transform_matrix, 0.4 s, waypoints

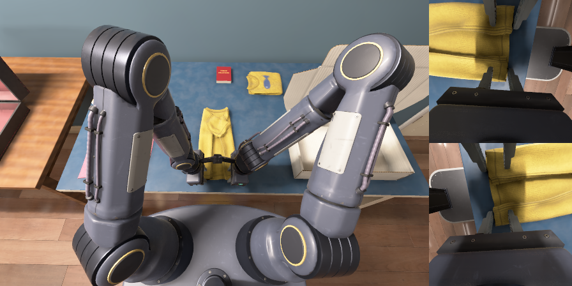R 309 -62 16, 10 22 -97, 99 -3 10, 33. L 310 41 17, 9 -23 -97, -100 1 -10, 33. Base. Head 0 60. Camera 37 -1 737, 50 0 -87, 0 -100 0
right matrix: 0.006 0.995 0.101 0.309 0.975 -0.028 0.222 -0.062 0.223 0.097 -0.970 0.016; gripper: 0.033
left matrix: -0.028 -0.995 0.095 0.310 -0.974 0.006 -0.226 0.041 0.225 -0.099 -0.969 0.017; gripper: 0.033
base: 0.000 0.000 0.000
head: -0.001 1.051

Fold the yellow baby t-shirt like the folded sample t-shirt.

right matrix: 0.006 0.995 0.103 0.309 0.975 -0.029 0.221 -0.062 0.223 0.099 -0.970 0.014; gripper: 0.034
left matrix: -0.026 -0.995 0.095 0.311 -0.974 0.004 -0.227 0.042 0.225 -0.099 -0.969 0.014; gripper: 0.034
